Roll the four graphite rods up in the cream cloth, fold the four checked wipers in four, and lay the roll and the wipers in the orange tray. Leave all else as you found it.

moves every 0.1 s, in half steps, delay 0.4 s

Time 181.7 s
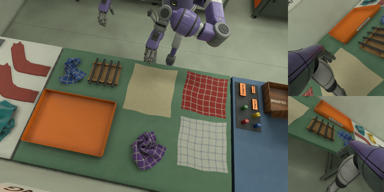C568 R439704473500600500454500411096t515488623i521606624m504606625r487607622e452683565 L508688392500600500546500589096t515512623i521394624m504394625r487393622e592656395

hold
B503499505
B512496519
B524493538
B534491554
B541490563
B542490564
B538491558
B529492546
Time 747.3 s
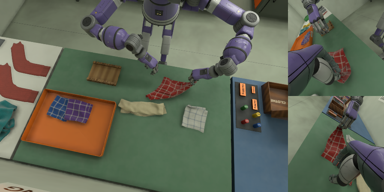C568 R514715379500600500590500457026t515526624i521568625m504567625r487568622e430678422 L576715362500600500599500485000t515458623i521445625m504447624r487451622e635659418

R547528492496496495500
R532522496496498495500
R517512497498500496500
R504504501
R500500500
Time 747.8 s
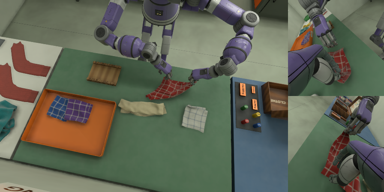C568 R535725376503600499592497461026t515526624i521568625m504567625r487568622e445685417 L576715362500600500599500485000t515458623i521445625m504447624r487451622e635659418

hold
hold
hold
hold
hold
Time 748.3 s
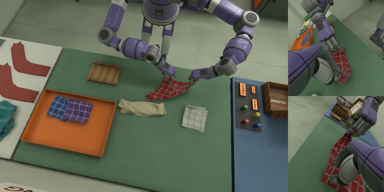C568 R538727376505600498592495461026t515526624i521568625m504567625r487568622e446686417 L576715362500600500599500485000t515458623i521445625m504447624r487451622e635659418

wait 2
R502504497502504501500r500499500
R502506494500510503500t500504500i500498500m500499500
R506512492502514504500t500501500i500499500
R507516490502516504500t500503500i500499500m500499500
R506522487504516505500t500499500
R506524487502514504500
R506524492500510503500e512504496
R503522495500506503500
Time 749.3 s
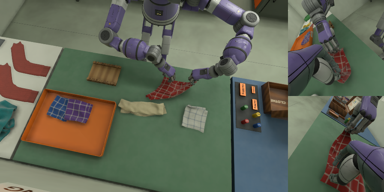C568 R539729374502600499588498453023t515528624i521566625m504566625r487567621e448688416 L576715362500600500599500485000t515458623i521445625m504447624r487451622e635659418

R501516498
R501512498 L500500500
hold
hold
hold
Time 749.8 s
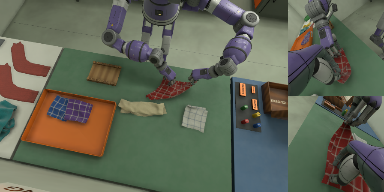C568 R540735372499600501584501446023t515528624i521566625m504566625r487567621e451689416 L576715362500600500599500485000t515458623i521445625m504447624r487451622e635659418

hold
R500502500
R500506500
R500508500
R499506502
R499506502
hold
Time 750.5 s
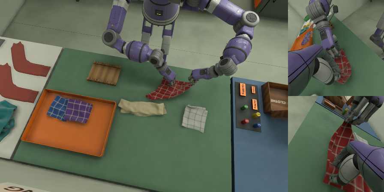C568 R540736372499600500584501446023t515528624i521566625m504566625r487567621e452690416 L576715362500600500599500485000t515458623i521445625m504447624r487451622e635659418

R500506500
hold
Rt500499501i501501501
hold
Rm500501501
R499508502
Ri500501500m500501500
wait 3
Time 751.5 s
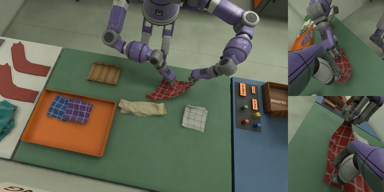C568 R540736372500600500584500446023t515528625i521566625m504567625r487567621e452690416 L576715362500600500599500485000t515458623i521445625m504447624r487451622e635659418

Ri500501500
hold
Rt500498500
Ri500501500
hold
Rt500498500
hold
hold
hold
Ri500502501
Rm500501501
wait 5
Ri500502500
hold
Rm500501500
Rt500499501
hold
hold
hold
hold
Rt501498500
hold
hold
Rt500501500i500499500m500498500r500498500
Rt500504500i500496500m500495500r500495500
hold
Rt500505500i500496500m500495500r500495500
R500506500t500504500i500496500m500495500r500495500
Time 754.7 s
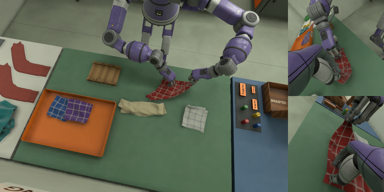C568 R540736372500600500584500446023t515528624i521566625m504566625r487565622e452690416 L576715362500600500599500485000t515458623i521445625m504447624r487451622e635659418

Rt500505500i500496500m500495500r500495500
Rt500505500i500496500m500495500r500495500
Rt500505500i500495500m500495500r500495500
Rt501506500i500495500m500495500r500495500
Rt501506500i500495500m500494500r500495500
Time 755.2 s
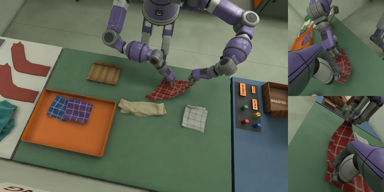C568 R540736372500600500584500446011t515533625i521560625m504558625r487557622e452690416 L576715362500600500599500485000t515458623i521445625m504447624r487451622e635659418

R497506500t501507500i500495500m500494500r500495500
Rt500503499i500494499m500494499r500495500
R497506500500502500500i500493499m500494499
Ri500493499
Rt501506499i500497499m500498499
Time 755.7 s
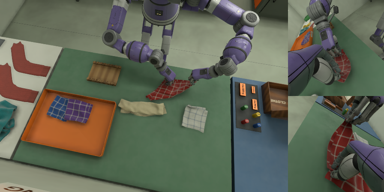C568 R540736372500600500584500446001t515537626i521555626m504552626r487550622e452690416 L576715362500600500599500485000t515458623i521445625m504447624r487451622e635659418

Rt501512497i499497498m501498498
Rt502516496i499494498m501497498
R500508500t502516495i499493497
hold
R500506500i499492497m500495498
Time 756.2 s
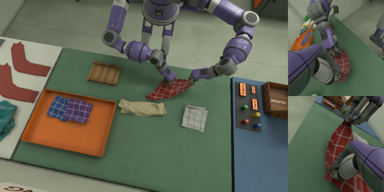C568 R540736372500600500584500445000t514537625i521553626m504550626r487547622e452690416 L576715362500600500599500485000t515458623i521445625m504447624r487451622e635659418

hold
hold
hold
hold
hold
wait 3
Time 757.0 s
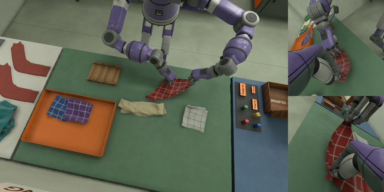C568 R540736372500600500584500445000t514537625i521552626m504549626r487547622e452690416 L576715362500600500599500485000t515458623i521445625m504447624r487451622e635659418

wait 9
R497502500
R497496500500498500500
R497488500500496500500
R497480500500496500500
R497472500500496500500
R496468499500496500500
R496466499500496500500
R496466499500494500500
R497470500
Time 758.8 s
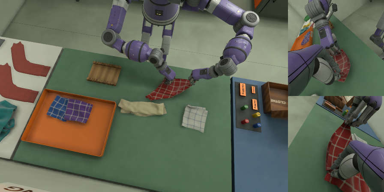C568 R539732373500600500585500448000t514537625i521552626m504550626r487547622e451688416 L576715362500600500599500485000t515458623i521445625m504447624r487451622e635659418

R497474500500496500500
R497482500
R498486499500498500500
hold
hold
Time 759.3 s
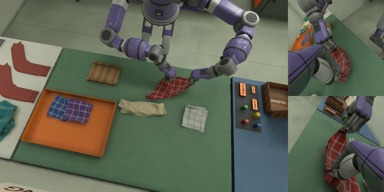C568 R538724373500600500587500451000t514537625i521552626m504550626r487547622e449684414 L576715362500600500599500485000t515458623i521445625m504447624r487451622e635659418

hold
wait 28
R494492501 L497490500
R490486500 L493476500
R484476499 L487460498
R481470499500498500500 L481450499
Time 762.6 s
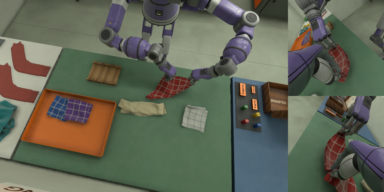C568 R538723373500600500588500452000t514537625i521552626m504550626r487547622e449683414 L576715362500600500599500485000t515458623i521445625m504447624r487451622e635659418

R475462497 L477436498502502501500e494480488
R472456495500498500500 L474426499e491474484
R472452495502498501500 L471420499
R473452496502498501500 L468422500
R477452494500496500500e482468497 L468422500
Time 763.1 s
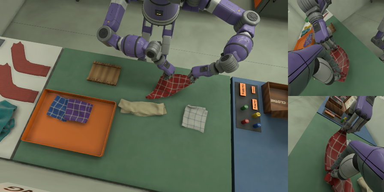C568 R533715372500600500588500453000t514537625i521552626m504550626r487547622e445680414 L572702361500600500599500484000t515458623i521445625m504447624r487451622e634656416

R479452492 L467422499
R481454492 L467422499
R483456493502498501500 L465424498
R484454491 L464424499
R484454491500498500500 L464426499
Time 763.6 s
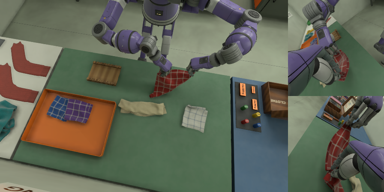C568 R527704371500600500589500455000t514537625i521552626m504550626r487547622e441673413 L565683361500600500599500484000t515458623i521445625m504447624r487451622e631650411

R484456491 L462426498
R485454490500498500500 L460424499e466460472
R485456490 L458426500
R488456489500498500500 L460426501
R491462491 L464436499
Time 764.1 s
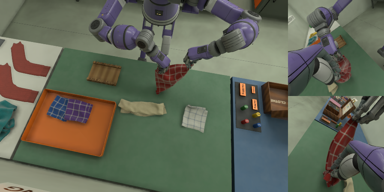C568 R522691369500600500590500456000t514537625i521552626m504550626r487547622e439667412 L554661361500600501599500484000t515458623i521445625m504447624r487451622e623644404

R494466491500498500500 L470446498
R496478492 L477460498
R499484494 L483472500
hold
R500496500 L497496500
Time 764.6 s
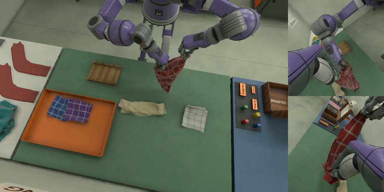C568 R520681366500600500590500457000t514537625i521552626m504550626r487547622e440661411 L545646361500600501599500484000t515458623i521445625m504447624r487451622e614635398

hold
R500500500
hold
hold
hold
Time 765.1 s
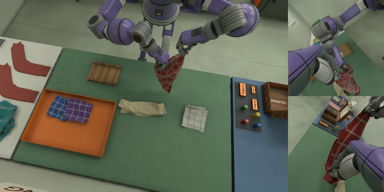C568 R520679366500600500591500458000t514537625i521552626m504550626r487547622e440660410 L543642361500600501599500484000t515458623i521445625m504447624r487451622e611633396

hold
hold
Rt501512496i500495498m500498498r500503500
Rt501499499i500507500m500510500r499511501
Rt501485499i500519500m500522499r499522502
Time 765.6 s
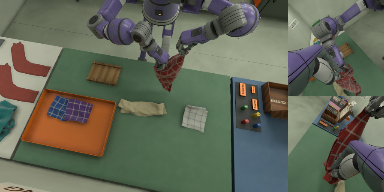C568 R520679366500600500591501458000t514537625i521552626m504550626r487547622e440660410 L543642361500600501599500484000t515458623i521445625m504447624r487451622e611633396

Rt500479500i500522500m500526501r500522500
Ri500517499m500517499r501514499
Rr501509498
Rr501506499
Ri500501500
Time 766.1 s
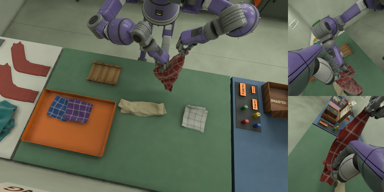C568 R520679366500600500591501458035t515523625i521572626m504573626r487569623e440660410 L543642361500600501599500484000t515458623i521445625m504447624r487451622e611633396

Rr500502500
hold
hold
hold
hold
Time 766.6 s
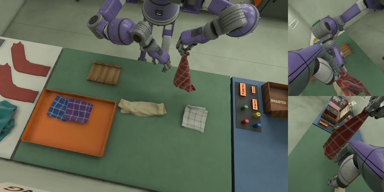C568 R520679366500600500591501458044t514517625i521576625m504576625r488577621e440660410 L543642361500600501599500484000t515458623i521445625m504447624r487451622e611633396

hold
R496500502500502500500
R488500504500504500500
R478500507500510500500
R471502509500516500500
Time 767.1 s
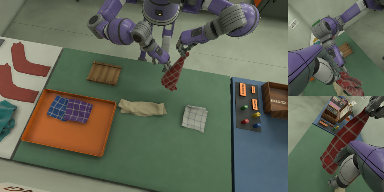C568 R520679366500600500591501458044t514517625i521576625m504576625r488577621e440660410 L543642361500600501599500484000t515458623i521445625m504447624r487451622e611633396

R468504512500520500500
R464506514500526500500e461498524
R464508514500530500500e459498527
R464512514500532500500
R469518510500530500500
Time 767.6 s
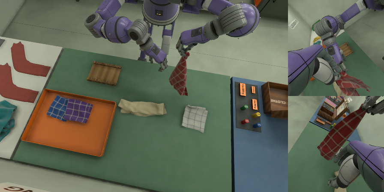C568 R514679367500600500585500448044t514517625i521576625m504576625r488577621e435660413 L543642361500600501599500484000t515458623i521445625m504447624r487451622e611633396

R477520508500526500500
R484516506500520500500
R489512505502514501500
R493508503502510501500
hold
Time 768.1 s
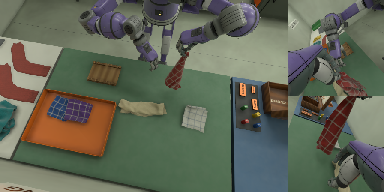C568 R505683371500600500568500426044t514517625i521576625m504576625r488577621e426661420 L543642361500600501599500484000t515458623i521445625m504447624r487451622e611633396

hold
hold
hold
hold
hold
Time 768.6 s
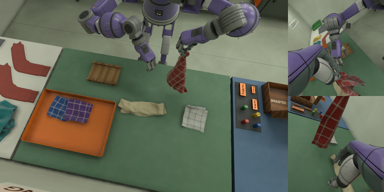C568 R504685371500600501563501422044t514517625i521576625m504576625r488577621e425662421 L543642361500600501599500484000t515458623i521445625m504447624r487451622e611633396

hold
hold
hold
hold
hold
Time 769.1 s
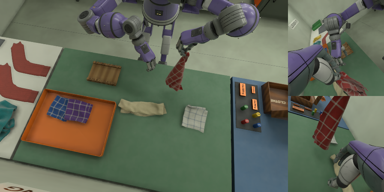C568 R504685371500600501563501423044t514517625i521576625m504576625r488577621e425662421 L543642361500600501599500484000t515458623i521445625m504447624r487451622e611633396

hold
hold
hold
hold
hold
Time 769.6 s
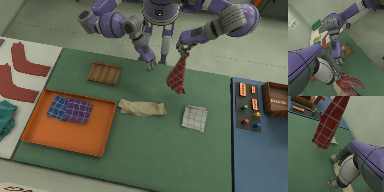C568 R504685371500600501563501423044t514517625i521576625m504576625r488577621e425662421 L543642361500600501599500484000t515458623i521445625m504447624r487451622e611633396

hold
hold
hold
hold
hold
